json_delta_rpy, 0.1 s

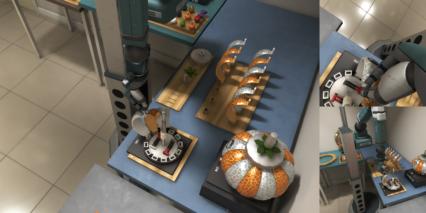R 147 -346 195, 59 -23 -78, -76 19 -63, 0, tips 15 35 125, 17 53 124, 7 44 63. Base. Camera 419 -863 978, -23 56 -79, 92 38 0

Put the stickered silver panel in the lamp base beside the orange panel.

{"arm": {"position": {"x": 4.8, "y": 0.0, "z": -0.9}, "rotation": {"roll": 0.0, "pitch": -0.1, "yaw": 0.2}, "thumb": {"thumb_x": 1.5, "thumb_y": 0.7, "thumb_z": -0.1}, "middle": {"middle_x": 0.1, "middle_y": 1.0, "middle_z": 0.2}}}
